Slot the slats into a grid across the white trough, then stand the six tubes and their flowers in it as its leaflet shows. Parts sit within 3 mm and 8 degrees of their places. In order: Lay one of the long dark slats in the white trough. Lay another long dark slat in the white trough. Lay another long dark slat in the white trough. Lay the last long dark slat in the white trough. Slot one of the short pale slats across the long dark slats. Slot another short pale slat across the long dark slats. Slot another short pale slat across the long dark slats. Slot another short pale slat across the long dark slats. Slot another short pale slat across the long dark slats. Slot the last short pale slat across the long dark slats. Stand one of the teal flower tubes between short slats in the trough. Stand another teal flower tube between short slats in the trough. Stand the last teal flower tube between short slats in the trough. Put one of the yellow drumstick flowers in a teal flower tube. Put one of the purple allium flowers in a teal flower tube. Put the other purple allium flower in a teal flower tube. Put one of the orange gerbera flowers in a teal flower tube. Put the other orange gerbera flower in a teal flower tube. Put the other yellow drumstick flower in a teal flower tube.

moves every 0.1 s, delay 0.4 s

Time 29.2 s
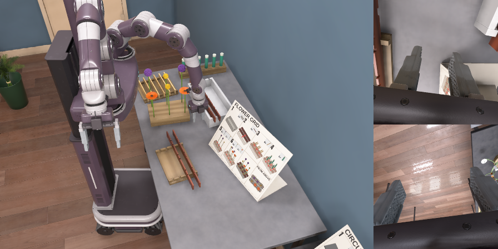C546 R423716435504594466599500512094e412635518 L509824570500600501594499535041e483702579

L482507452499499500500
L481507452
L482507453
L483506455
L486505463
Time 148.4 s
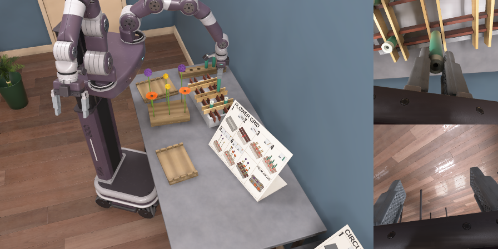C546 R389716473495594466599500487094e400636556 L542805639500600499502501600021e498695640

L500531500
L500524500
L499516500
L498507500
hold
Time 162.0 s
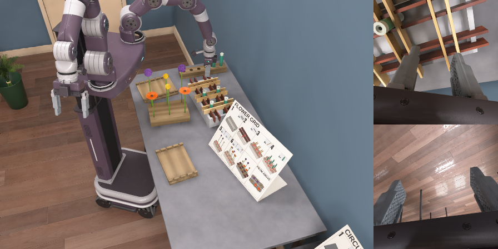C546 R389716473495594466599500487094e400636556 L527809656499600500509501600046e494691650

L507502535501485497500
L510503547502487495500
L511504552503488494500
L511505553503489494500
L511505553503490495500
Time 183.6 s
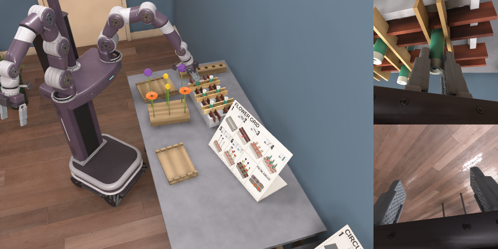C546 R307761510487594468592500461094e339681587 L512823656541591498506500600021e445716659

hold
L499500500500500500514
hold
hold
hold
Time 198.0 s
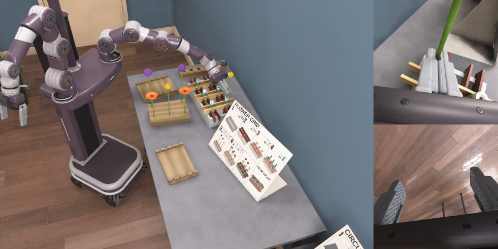C546 R307761510487594468592500461094e339681587 L555814614554551433422499437005e460757658

hold
hold
L497501501
L496500500
hold
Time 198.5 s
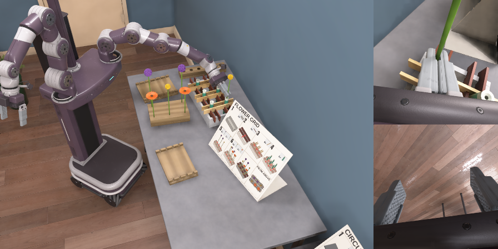C546 R307761510487594468592500461094e339681587 L555815614554551433422499437005e461759657

L497499500500500501517
hold
hold
L499499500
L498499501
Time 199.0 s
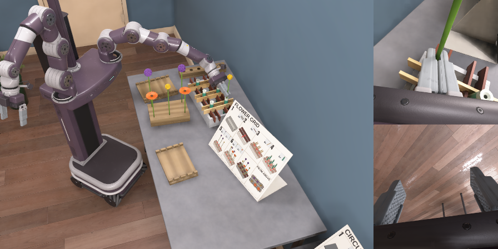C546 R307761510487594468592500461094e339681587 L554816614554551433422499437021e460758657

L493498509
L487497518
L477495525500501499500
L467494529500502499514
L459494528500503500500e478476517
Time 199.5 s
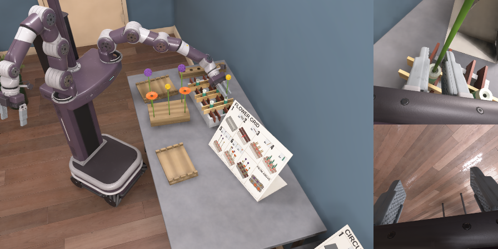C546 R307761510486594468592500461094e339681587 L553816615554551433422499437022e459757658

L455495525500504500500e475480516
Re499498499 L453496521499505500500e477480514
L452498518499507501500e478482513
Re500500500 L451499516500508501500e479484512
L450500514500508500500
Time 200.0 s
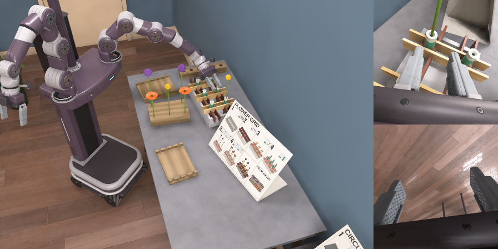C546 R307761510486594468592500461094e339680587 L535814630552550431420500440036e449745667

L449502511499508500500
L449504508499508500500
L450506503500509500500
L452507499500509500500
L461507496499508500500
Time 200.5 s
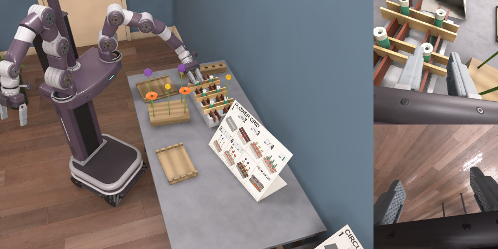C546 R307761510486594468592500461094e339680587 L511814639545550426414500448036e439737672

Re500501500 L472506495499506501500e500496503
L485503496500504501500
hold
hold
hold
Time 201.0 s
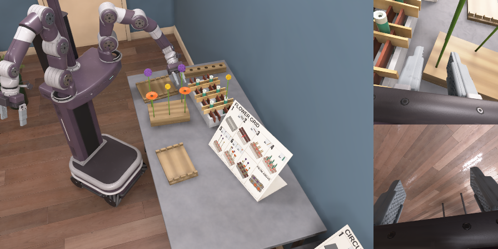C546 R307761510487594468592500461094e339680587 L486818639534550420408500461036e430732676

L503502493500500500486
L506505486
L506506483
L506506483
L506505485
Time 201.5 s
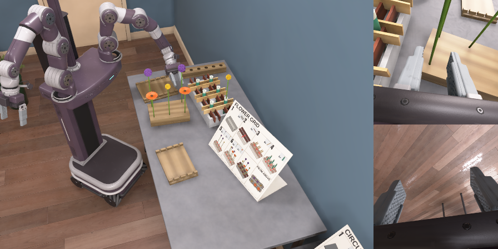C546 R307761510487594468592500461094e339680587 L485818638532550420407500463036e430732676

L505504487
L503502491
L501501496
hold
L500499500
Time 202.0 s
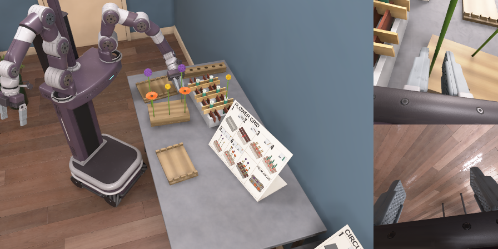C546 R307761510487594468592500461094e339680587 L489822629532550419407500463022e433735671

hold
hold
L500499500500500500485
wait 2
L499500500500500500497
hold
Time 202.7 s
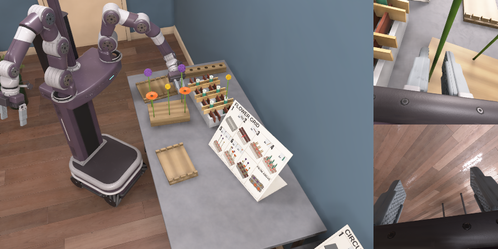C546 R307761510487594468592500461094e339680587 L489822627532550419407500463022e433736670

hold
L499499500500500501508
L499498500
L499494500
L499488500
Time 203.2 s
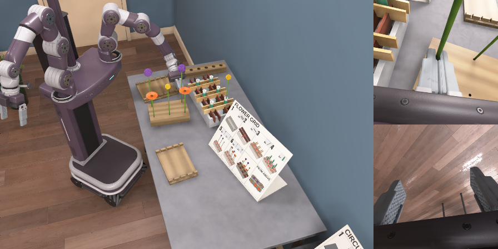C546 R307761510487594468592500461094e339680587 L490822627533550420407501463004e433736669

L499483500
L499480500
L499480500
L499481500
L499486499
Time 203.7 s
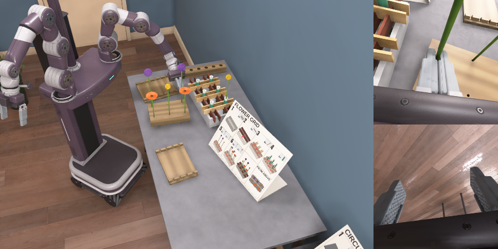C546 R307761510486594468592500461094e339680587 L490819628533550420407500463005e432732669

L500493500
hold
hold
hold
L510494504500496500500
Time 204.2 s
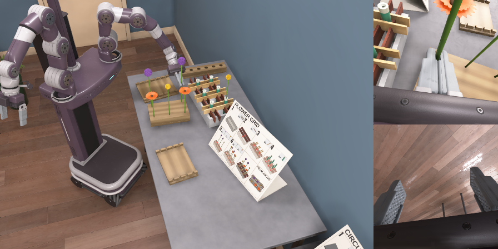C546 R307761510487594468592500461094e339680587 L489810627532550420407500463005e429727669

L522488508500492500500
L531483512500488500500
L536481515500484500500
L537480516501482500500
L538479516501482499500
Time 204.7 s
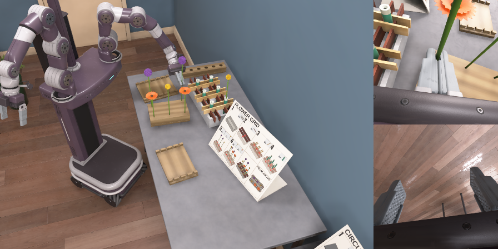C546 R307761510487594468592500461094e339680587 L493808629535550421409500459005e429726669

L538479516500482499500
L538479517500482500500
L539478518501482500500
L538479517501483500500
L531482514501486500500
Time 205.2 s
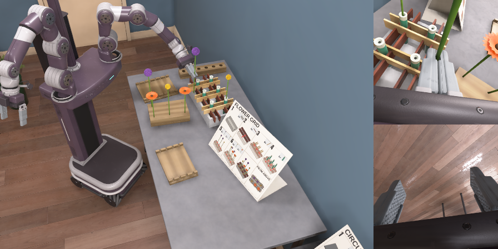C546 R307761510487594468592500461094e339680587 L510799636555550433423500437005e429722669

L522486511500490499500
L512491506500495499500
hold
hold
hold
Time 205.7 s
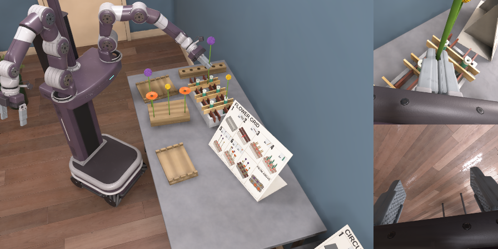C546 R307761510487594468592500461094e339680587 L531788645572551453445499416005e433719667

L500499500
L502499499
L510501494
L519502489
L523503487501499499500
L521504488
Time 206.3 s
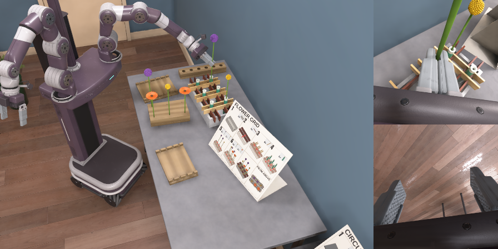C546 R307761510487594468592500461094e339680587 L534786646575550456449500414005e434719667

L513505492
L506506497
L502508499
L500510500
L499515500
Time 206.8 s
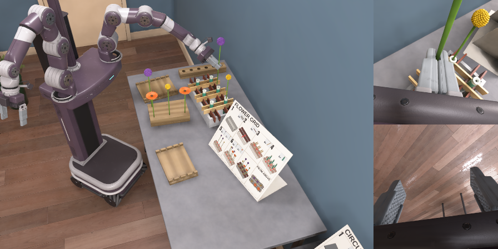C546 R307761510487594468592500461094e339680587 L544788640575550457449501414005e441724664

L499519500
L498527500
L498533500500500500500
L498534499500500501500
L499531499
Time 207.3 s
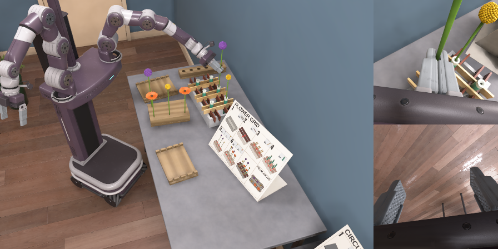C546 R307761510487594468592500461094e339680587 L545795640575550457450501414005e443730664

L499523500
L498515501
L498507501
hold
hold
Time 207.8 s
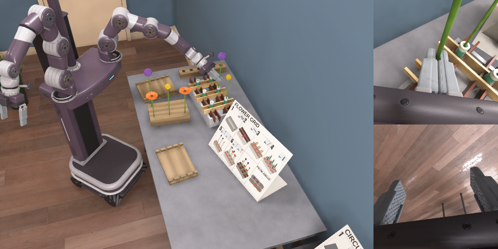C546 R307761510487594468592500461094e339680587 L545813639574551456449500414005e446743664

hold
hold
hold
L499498500
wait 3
L500499500501500500517
hold
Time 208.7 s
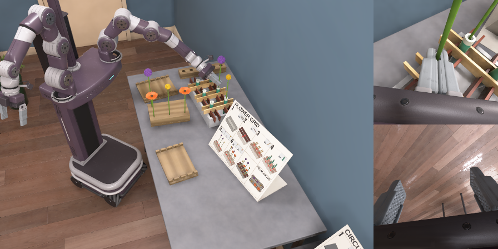C546 R307761510487594468592500461094e339680587 L545815639574551457449500414005e446744664

L499499500500500500500
hold
L493497503
L483496509
L471496512500504500500
L461495512499511500500
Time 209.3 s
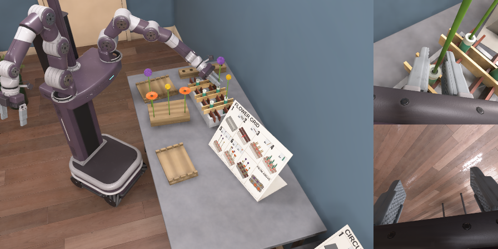C546 R307761510487594468592500461094e339680587 L545815639574551457449501414022e447744664

L457497509499516500514
L458499503499519500500
L461500498499520500500
L464500495500519500500
L466501493500519501500
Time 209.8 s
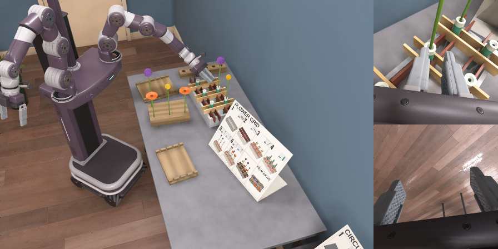C546 R307761510486594468592500461094e339680587 L531814644570551449441501419022e440739668

L466501493499520501500
L467501492499520500500
L468502492499519500500
L469502492499519500500
L470501492500520501500
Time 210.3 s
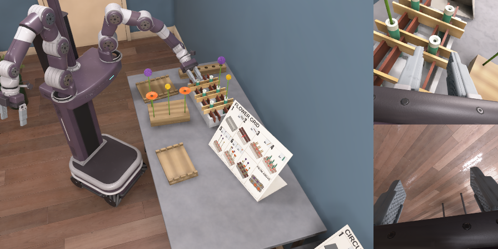C546 R307761510487594468592500461094e339680587 L511814643548551429417501445036e437735674

L471501492500520501500
L470502492499519500500
L470501492499519500500
L470501492500520500500
L471502492500520500500
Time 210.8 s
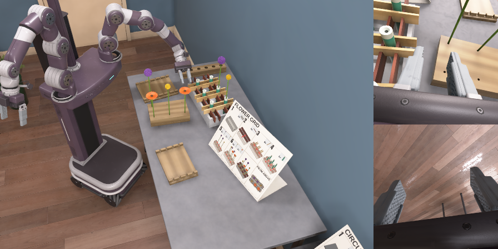C546 R307761510487594468592500461094e339680587 L495815639520551416403501477036e438735676

L471502492499519501500
L471502493499519501500
L470502493500519500500
L470501493500519500500
L470501493500520501500
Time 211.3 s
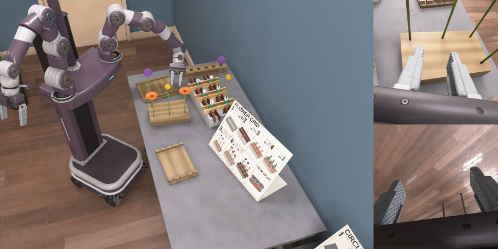C546 R307761510487594468592500461094e339680587 L479817635490550414401501512036e439737675

L470502494500519501500
L470502494499519500500
L473502494500517500500
L479501496500513501500
L486500498500508500500
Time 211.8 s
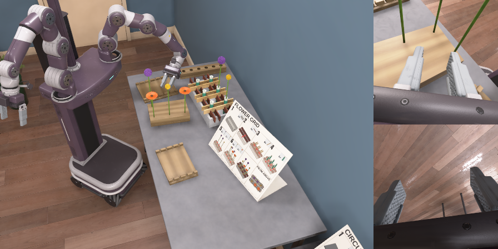C546 R307761510487594468592500461094e339680587 L463818631460550423411500546036e441738670

L494500499500503500500
hold
hold
hold
hold
